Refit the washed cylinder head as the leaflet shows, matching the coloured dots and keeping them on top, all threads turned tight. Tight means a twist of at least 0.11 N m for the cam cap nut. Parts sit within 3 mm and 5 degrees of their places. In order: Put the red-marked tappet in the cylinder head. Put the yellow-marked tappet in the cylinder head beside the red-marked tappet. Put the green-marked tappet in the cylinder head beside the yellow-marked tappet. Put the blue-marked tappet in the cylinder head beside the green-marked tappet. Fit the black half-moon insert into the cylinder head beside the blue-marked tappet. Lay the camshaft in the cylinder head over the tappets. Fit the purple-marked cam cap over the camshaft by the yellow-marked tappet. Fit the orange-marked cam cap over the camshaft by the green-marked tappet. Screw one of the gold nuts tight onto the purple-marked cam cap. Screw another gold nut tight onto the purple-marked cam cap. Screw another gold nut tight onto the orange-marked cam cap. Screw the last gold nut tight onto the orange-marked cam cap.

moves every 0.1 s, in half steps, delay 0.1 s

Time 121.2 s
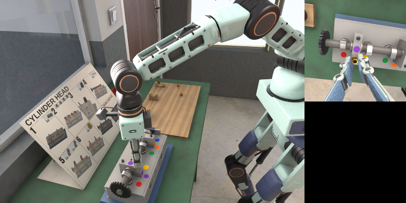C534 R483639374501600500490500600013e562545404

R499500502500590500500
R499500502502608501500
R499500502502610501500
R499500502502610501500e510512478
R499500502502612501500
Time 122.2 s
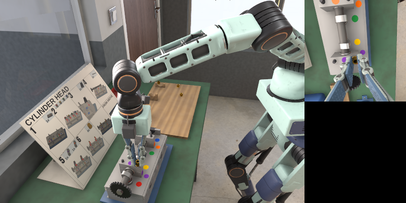C534 R483639374501600499597499476012e566549394

R496498503503610499500e504520482
R496498503502612501500
R496498503502610501500
R496498503502610501500e506518483
R496498503502610501500
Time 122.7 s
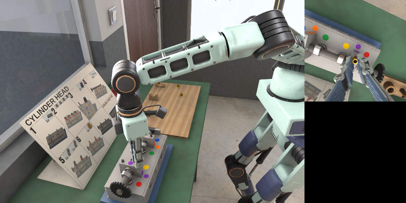C534 R483639374502600500528499404012e567553390

R496498503502610501500
R496498505502610501500e505516485
R496498505502610501500
R496498505502612501500
R496498505502612501500e504518486
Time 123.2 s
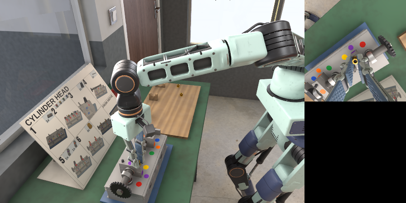C534 R483639374502600499431500428012e568558386

R496498505502610501500
R496496505502610501500
R496496505502610501500
R496496505502612501500e501520489
R496496505503610499500
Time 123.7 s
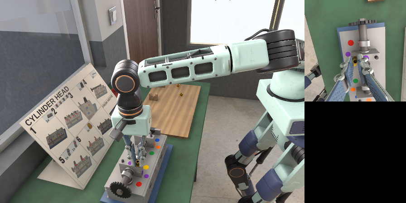C534 R483639374501600499403501524012e570561383

R496496505503610499500
R496496505502610501500e502516492
R497496505502612501500
R496496505502604501500
R496496503502566501500
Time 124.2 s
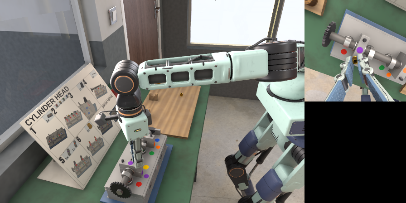C534 R483639374501600499471501596012e570566380

hold
hold
hold
R496496505502498501510
R496496503502490501500
R498496504502460501500e500498500
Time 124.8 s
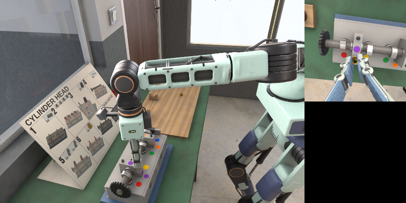C534 R483639374501600500490501600013e570566380

R502500501500428500500
R500502500500412500500
R500500500500408500500e500492504
R500500500500408500500
R501502498500414500500
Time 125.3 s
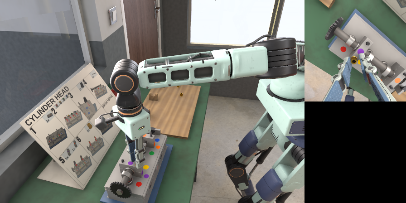C534 R483639375501600500433500574022e570564381

R500500500500446500500
R500500500500480500478
R500500500
R500500500500508500500
R497498501500536500500
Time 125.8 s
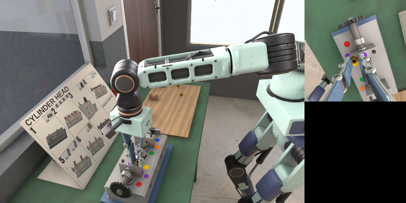C534 R483639374501600500408501540015e570563382

R496498503500566500500e501514494
R496498503499578502500
R496498503501582503500
R495498502502584501500
R495498502502576501500
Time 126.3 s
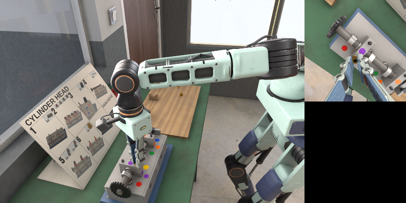C534 R484639374501600500443501582012e570565381

R494498504501548503500e501510494
R494498504501520503500
hold
hold
R496498505499504502510
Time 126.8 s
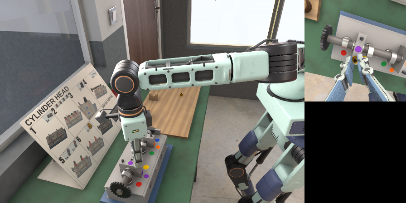C534 R484639374501600500475500597012e570567380

hold
R496498503
hold
hold
hold
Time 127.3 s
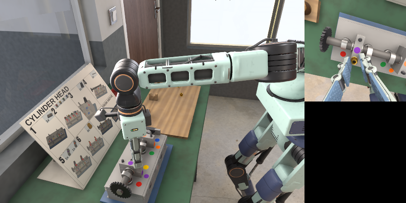C534 R483639375501600499477501597022e570566380

hold
R500484500
R501466503
R505452513500496500500
R510450527500490500505
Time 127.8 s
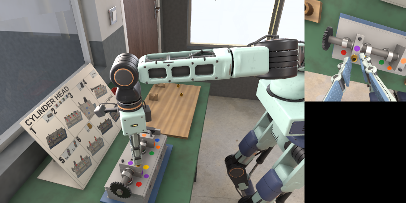C534 R483634375501600500476501597022e570564381

R518460555500474500500
R528476582501458498500e523464502
R533492595501450498500
R533502599502446501500
R534508598502444501500
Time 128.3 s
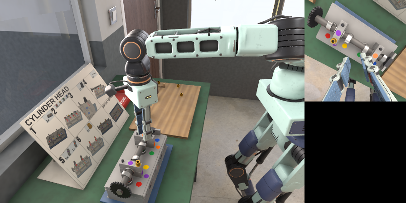C534 R489627394500600499445501584027e575554382

R536510598503442499500e509464519
R533512599503442499500e502468523
R532510601503442499500e500466529
R533510599501442498500e495464533
R534510598501442498500e493464539
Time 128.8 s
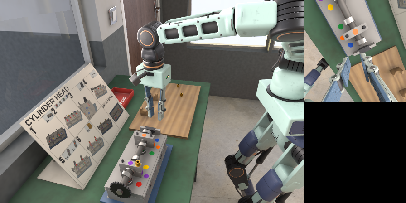C534 R499629422500600499410500543027e578543388

R534510598503444499500e494464541
R534510598502444501500e491466547
R534510598500442500500
R534510598501442498500
R533510599503442499500
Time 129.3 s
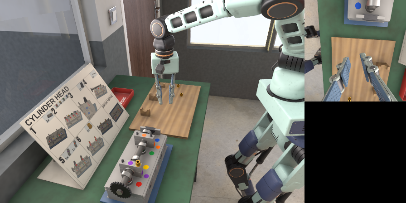C534 R508632449500600499400500490027e576533401

R532510597502442501500e486476558
R532510597502442501500
R533512599503442499500
R532516597501442498500
R534520598500442500500e481492568
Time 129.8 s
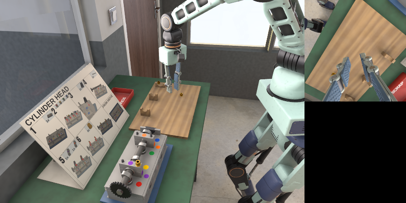C534 R517636476500600500420500440027e572526419

R533524595500444500500
R531530594502442501500
R528538591502442501500
R528548582503446499500
R522556566503458499500
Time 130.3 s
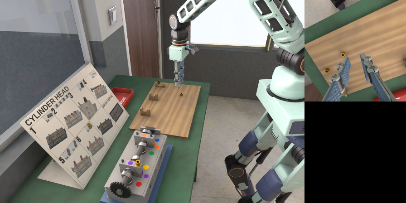C534 R526644501500600499462500407027e567525439

R513556544500472500500e470526541
R508544521500486500500
R503530508502496501500
R502514501
hold
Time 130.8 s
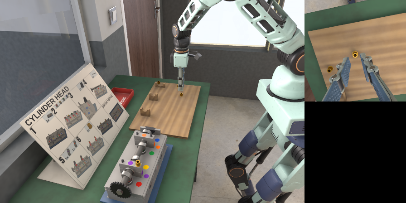C534 R528656510500600500480500402027e560531450

hold
hold
hold
R500510500
R500522500
R501532498
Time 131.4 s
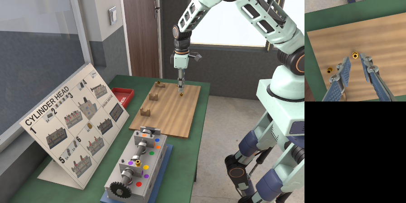C534 R528658510500600500479500402027e560531450

R501536498500498500500
R500530500
R500518500
R500508500
hold
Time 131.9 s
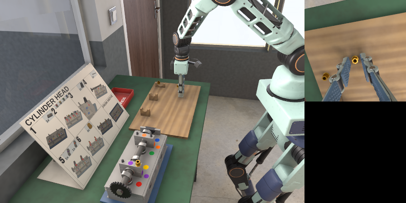C534 R529665509500600500480500402027e557535452

hold
R500500500500500500473
hold
hold
hold
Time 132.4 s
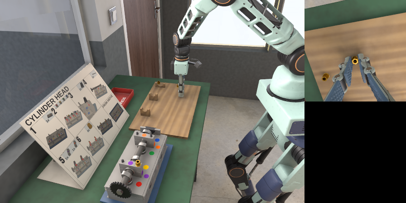C534 R529665510500600500480500402013e557535453

hold
hold
hold
hold
R498482499
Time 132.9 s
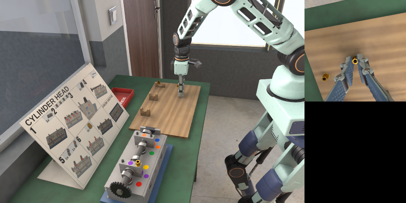C534 R529665510500600500480500402012e557535453

R498462499
R497440492500494500500
R493424481500484500500e536464470
R483424461500464500500
R473434441501442498500
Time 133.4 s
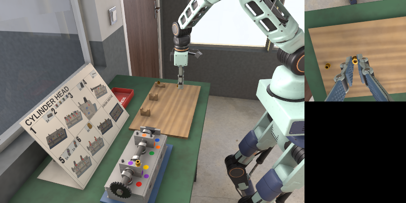C534 R527651507499600500489500401012e563528448

R465446424499430497500
R461456413498426499500
R459464408500424500500
R460470406500424500500e525484474
R458476405498424499500e517490477
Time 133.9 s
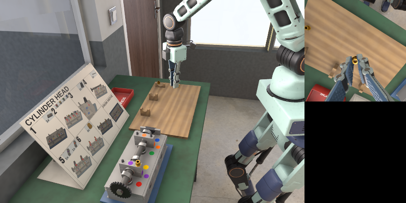C534 R517637484500600501554501416012e575519440

R456482404498424499500e513494482
R456484404500424500500e508498484
R458486405500424500500e503502484
R457488403498424499500e497504483
R457490403498424499500e492508483
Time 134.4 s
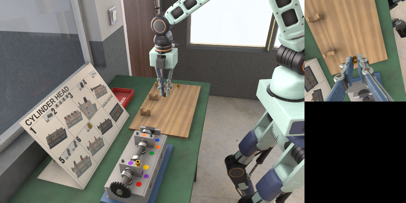C534 R506633458500600501597500474012e578518435

R457490403499424502500e490510484
R458490405499426502500e488512483
R458490405499426502500
R457490403498424499500
R457488403500424500500
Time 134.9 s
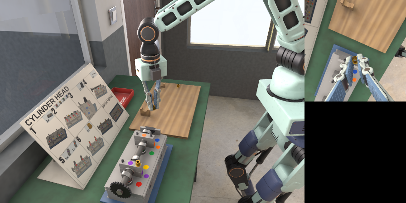C534 R494630431500600501589500545012e574521430

R456490404499424502500
R457490403497424501500
R456490404500426500500e466538473
R456490404500426500500e463544470
R458492401499424502500e461550471
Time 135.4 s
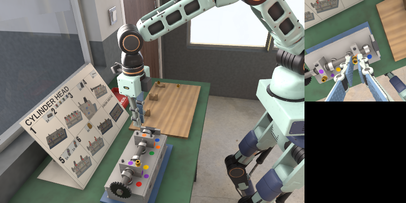C534 R482627405500600501537499593012e565530424

R456498404499424502500e458562472
R457506407497430501500e455572468
R464522421497448501500e459572470
R474536442499470502500
R486534469499486502500
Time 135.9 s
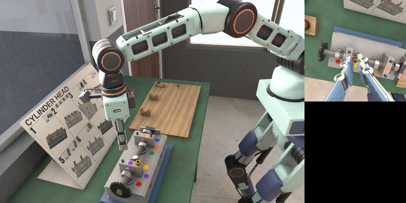C534 R472629381500600500478500598012e553548415

R494526489
R498514499
hold
hold
hold
hold
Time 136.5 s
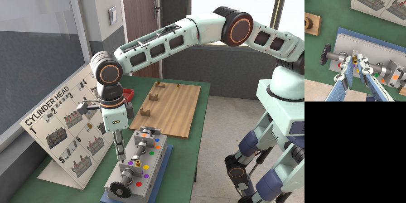C534 R470634379500600500474500597012e551554413

R502510501
R503520499499500497500
R501520498
R500516500
R500510500
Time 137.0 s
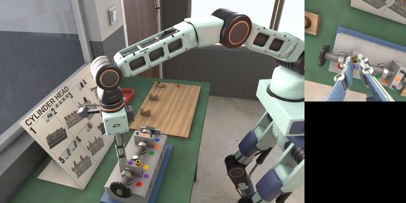C534 R471637378501600499475501597012e550555413

hold
hold
R502504501500546500500
R502504501500592500500
R500504500500610500500
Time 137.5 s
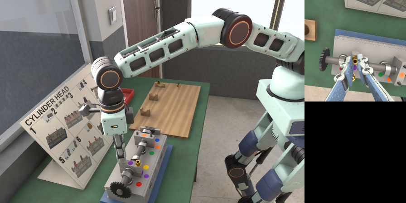C534 R471638378500600499498501600012e551555413

R500504500500612500500
R500504500500612500500
R500504500501612498500
R500504500501612498500
R500504500500614500500e507504481
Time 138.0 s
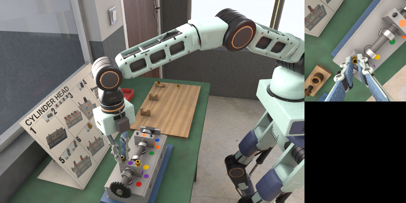C534 R471638378500600500585500553012e552555410

R499504502500614500500
R499504502500612500500
R499502502500614500500
R499502502500614500500
R499502502498612499500
